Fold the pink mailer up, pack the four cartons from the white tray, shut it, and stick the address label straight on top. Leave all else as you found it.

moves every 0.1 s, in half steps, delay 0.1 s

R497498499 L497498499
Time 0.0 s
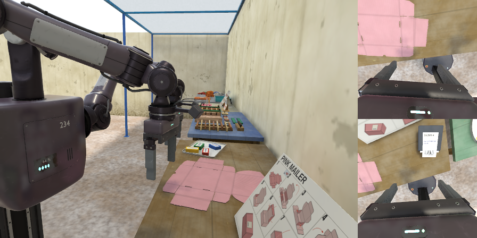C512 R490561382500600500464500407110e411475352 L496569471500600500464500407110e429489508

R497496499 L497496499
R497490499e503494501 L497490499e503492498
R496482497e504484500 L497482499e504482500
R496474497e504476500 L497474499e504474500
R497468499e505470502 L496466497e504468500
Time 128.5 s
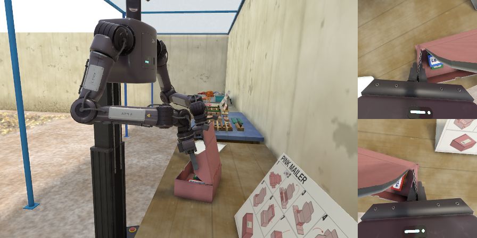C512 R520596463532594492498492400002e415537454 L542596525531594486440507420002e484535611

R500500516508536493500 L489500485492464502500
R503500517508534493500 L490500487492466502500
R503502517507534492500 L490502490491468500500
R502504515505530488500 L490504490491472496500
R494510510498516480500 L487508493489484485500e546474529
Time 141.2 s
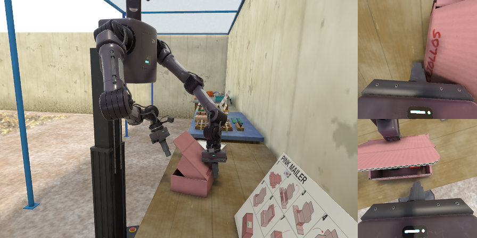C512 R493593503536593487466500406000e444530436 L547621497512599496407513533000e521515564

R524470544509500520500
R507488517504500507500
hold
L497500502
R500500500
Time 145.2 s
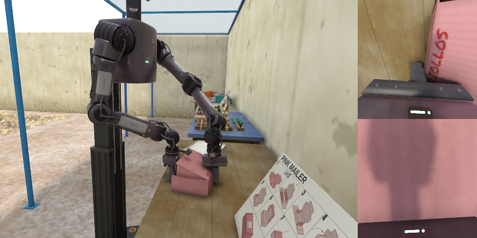C512 R495631511501600500467500405000e418541478 L549626497513599496406514532000e519516560

R497464502499500498500 L494516501
R490424503498500492500 L495518503
R491402505496500489500 L497514502
R500396500495500487500
R506394499494500485500 L497510502
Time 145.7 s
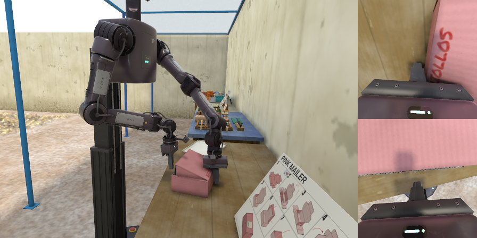C512 R494614511508600497468500405000e415540470 L549628497512599496406513532000e517516558

R509396500494500485500
R528424489497500490500
R559460479
R570494477
R564520480
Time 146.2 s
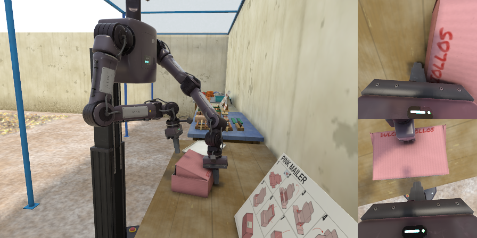C512 R504595508517598495467500405000e426539454 L549629497511599496406512533000e517517557

R539542488
R511556496
R496552500
R494542501
R494536501
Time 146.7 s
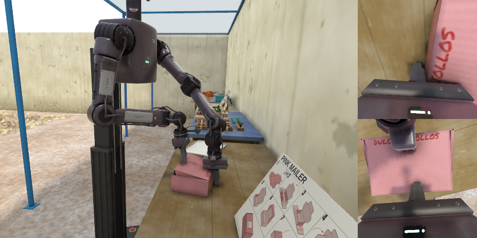C512 R510607506516599495468500405000e424541467 L549629497512599496406513532000e516517557

R494534501
R496522500
R497508502
hold
hold
R498462501 L502466499
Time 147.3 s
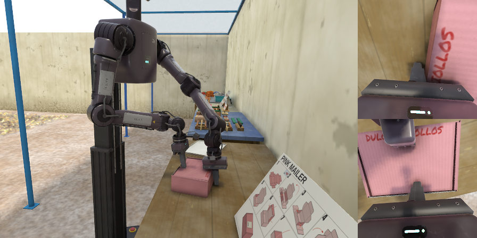C512 R509613506517598495467500405000e423541470 L549630497513599496406513532000e516517558

R499428494497498499510 L506430499
R502444462489488497508 L511414499
R504480425479478496511 L511418499
R506494408476474495500 L511418496
R507496402476472493506 L511424499500498500500e526470513
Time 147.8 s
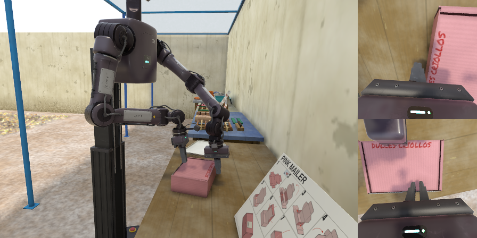C512 R510603497519597488476493403010e425540457 L551614497513599496406514532000e524513566

R506498403476472493500 L511452517497484502500
R504498404474474494507 L514482533491472505500
R507498405474474494500 L514498542490468508500
R507498405476472493506 L515498544490466508500
R505500401476472493500 L516498541490466506500
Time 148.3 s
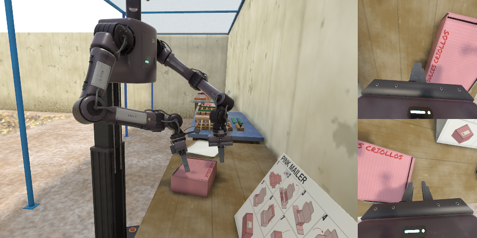C512 R512603470530591472500470404022e423532439 L555603502511599493402512515000e528510575

R504500400474474494500 L515498540490466506500
R505500399474474494500 L515496540490466506500
R505500399476472493500 L514498542490466506500
R504500400476472493500 L514498542490466506500
R505502401476474495503 L514498542490468506500
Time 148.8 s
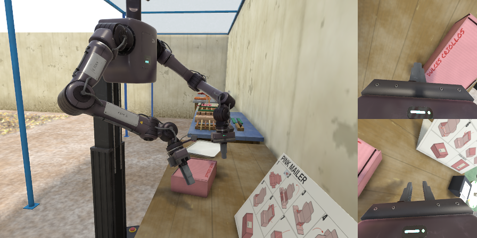C512 R514603441545581461522448417028e418520425 L559602513509599487402506481000e526512589

R507502402476474493500 L516496541491468505500
R506502403476474493500 L516496541491466505500
R506502403474474494500 L515498540490466506500
R506504403474472494500 L516498541490466506500
R507504405476472493500 L516498541490466506500
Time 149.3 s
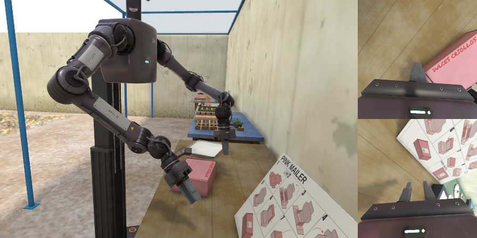C512 R516604414559568457537429439031e417510417 L564602524509598480413498451000e523513601

R507504405476474493500 L516496541490468506500
R507506407476474493500 L514498542490468506500e489496534
R507504414476474495500 L516496541490466506500e491494533
R503500448485484497500 L516496541490466506500
L514498542491466505500
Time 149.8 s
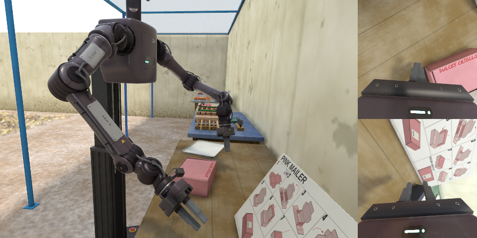C512 R519606387574554460544416468031e420509415 L569601535511596474434488426000e519513612

L514498542490466506500
L514496542490468506500
L514498542490468506500
L514498538491468505500
L508498523495480503500
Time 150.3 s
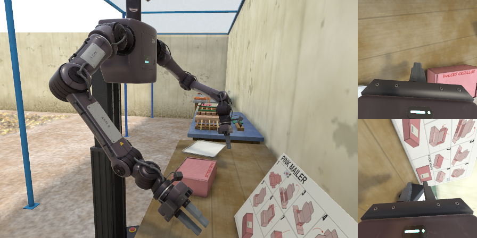C512 R519606385575553460544415471031e420509415 L573601546515594469461477411000e514513620

L502498508
hold
hold
hold
hold
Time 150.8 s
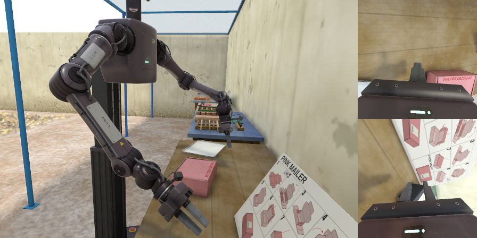C512 R519606385575553460544415471031e420509415 L575601548516593468469474408000e513512622

B497497500
B488490500
B476480501
R489498497 B466472501
B460467501
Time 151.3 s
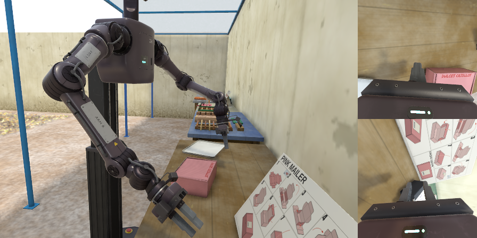C512 R512606383575553460545415471031e414509412 L568602546516593468470474408000e507512620

B460466501
B465470501
B474478501
B486489501
hold
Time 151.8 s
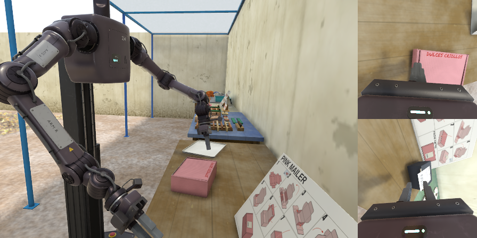C512 R488606372575553461544415471031e391509402 L542600535517593469469475408000e483513609

hold
hold
hold
hold
hold
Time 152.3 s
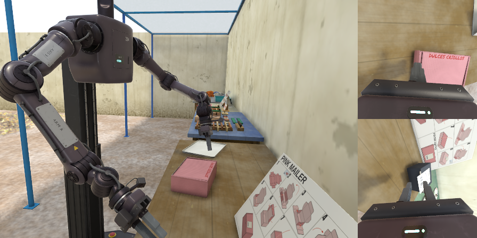C512 R490606373575553461545415471031e391509402 L545601537516593468470474408000e482512609

hold
hold
hold
hold
R504506466495494498500
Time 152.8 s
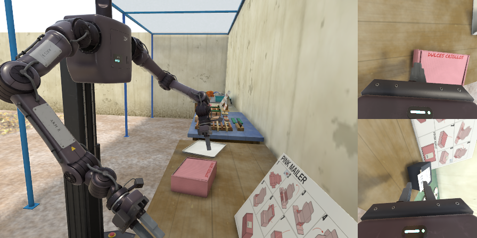C512 R489606373575553461545415471031e390509402 L544601536516593468470474408000e482512609

R510512435489488497500
R508508452492492498500
hold
R498498501
hold
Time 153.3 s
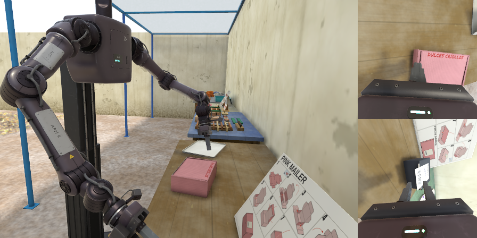C512 R491608364578550462545413478031e394512403 L544601536516594469470474408000e482512609

hold
L498500501
R505502497
R517508493
R524512489
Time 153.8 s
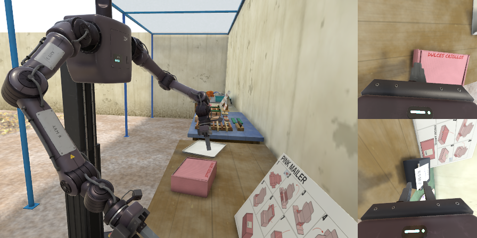C512 R492609363578550462545413478031e394513404 L544601536516593468470474408000e482513609

R525512488
R528510489
R526510490
R520502491500500500482
R509492495
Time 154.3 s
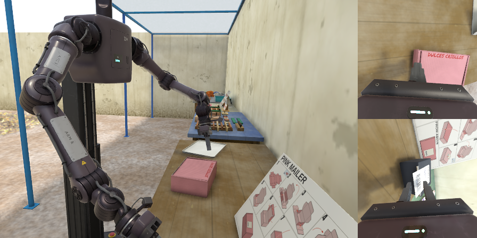C512 R500612360578550462545413478031e402518408 L544601536516593468470474408000e482513609

R500488500
hold
hold
R498496501
R498496501500500500488
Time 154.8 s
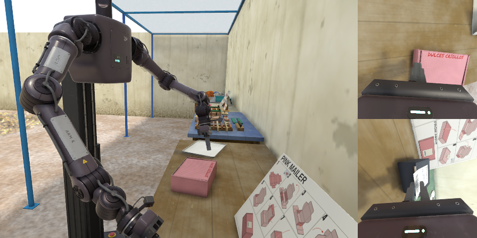C512 R500611359578550462545413478013e403518407 L544601536516593468470474408000e482513609

hold
hold
hold
hold
hold
R497492502
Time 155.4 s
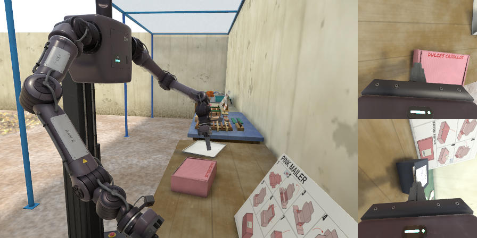C512 R501610359578549462544413478000e403517407 L544601536516593468470474408000e482513609

R498480501
R498470501
R501468502
R506458499
R513444495
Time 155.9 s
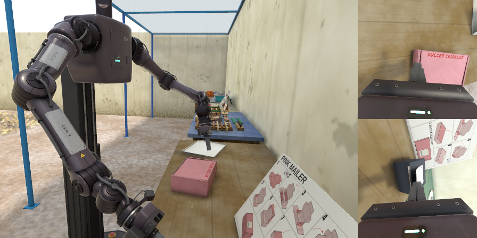C512 R501605359578550462545413478000e400513404 L544601536516593468470474408000e482513609

R515440494
R514440501
R512446539500498500500
R513452580
R514456600499498498500
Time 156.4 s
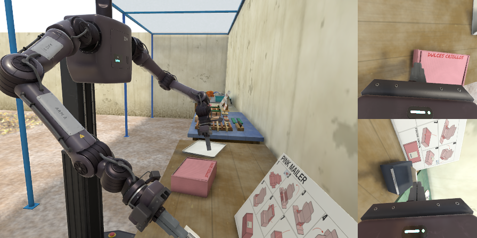C512 R505589363578551463546414478000e394502397 L544601536516593468470474408000e482513609

R514458602499496498500e496486493
R515462601
R515466601500498500500
R513474605500498500500
R513476605500496500500
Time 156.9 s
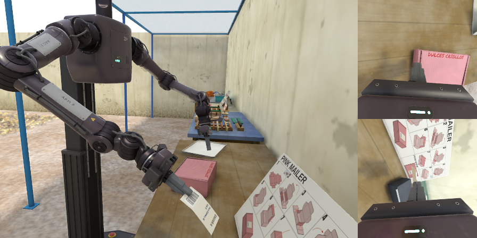C512 R509579391579550464546413479000e393502397 L544601536516593468470474408000e482513609

R511482606
R511488606500498500500
R512494608500498500500
R512500608499496498500
R509506607e535556542
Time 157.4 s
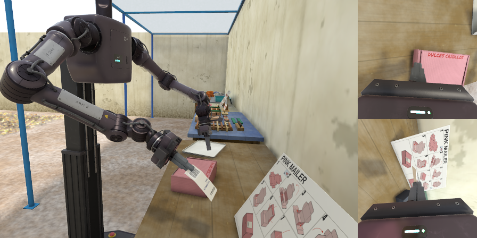C512 R513576418579551466546414480000e396510402 L544601536516593468470474408000e482513609

R507508606500498500500e540554547
R507512606500496500500
R507514606
R505514607500498500500
R507514606500498500500
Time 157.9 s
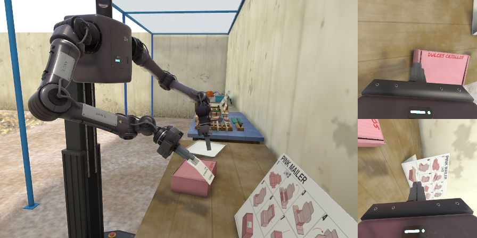C512 R515579447581550469547413482000e406525416 L544601536516593468470474408000e482512609

R507514606500498500500
R507514606500498500500
R506516605500496500500e541528578
R506516605
R507514604
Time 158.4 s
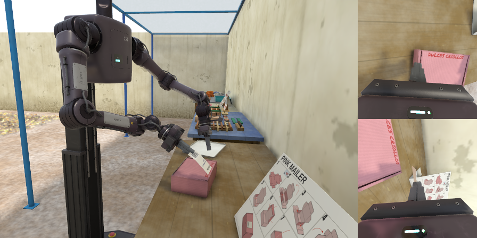C512 R517583477581550471548414483000e416537437 L544601537516593468470474408000e482513609

R506514605500498500500
R506514605500496500500
R505512596
R503506558
R498502517
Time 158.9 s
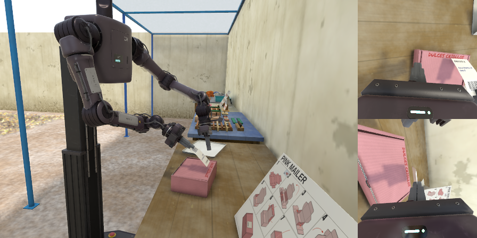C512 R520588505582550472548414485000e423540462 L544601537516593468470474408000e482513609

hold
R497498495
hold
hold
hold
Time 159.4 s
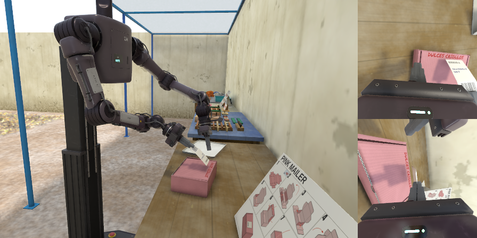C512 R520588508582550472548414484000e424540465 L544601536516593468470474408000e482513609

R496500497
L497498499
hold
hold
hold
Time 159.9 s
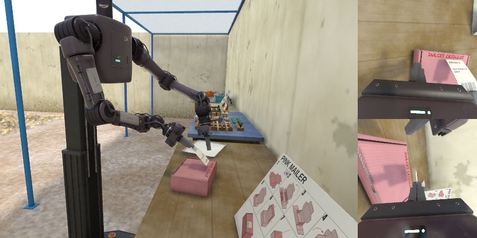C512 R520588508582550472548414484000e423540464 L544601537516593468470474408000e482513609

Re519494489
Re538488479
Re546484476
R499498498e547480478
Re548478480
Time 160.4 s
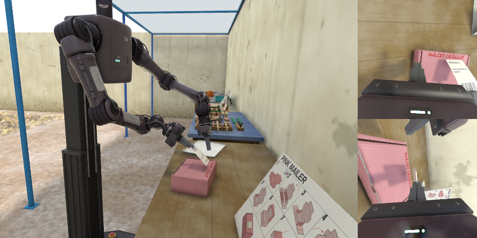C512 R520588508582550472548414484000e430538461 L544601537516593468470474408000e482513609

Re547476481
Re543474483
R496512500e526484497 L496500493500502504500
R493530504500502500500e501500518 L493500483503504510500
R493536504500504500500e490508526 L492500477505504513500
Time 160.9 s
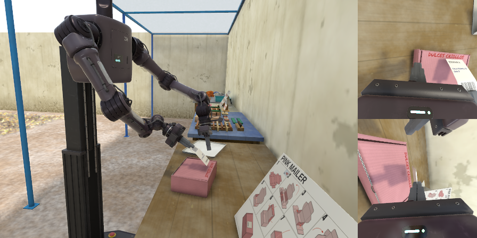C512 R520589508582550472548414484000e441532457 L544601536515594468470474408000e482513608

R495532503 L491500475506504515500
R492526502 L492502477507506517500
R487524501 L494500476507506517500
R485524502 L491500475506504515500
R484522504 L491500475506504515500
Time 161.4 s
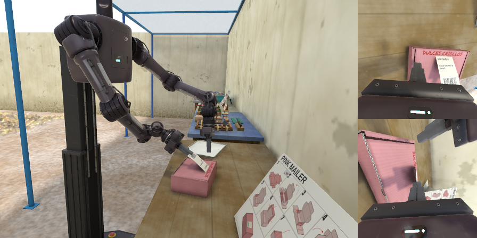C512 R518598509581550471547414484000e438534462 L543602530500596473469474409000e489513596

R485522506 L483502461504504511500
R486524503 L470504439
R487524501 L462506427
R488524502 L463508425
R492516502 L468520431
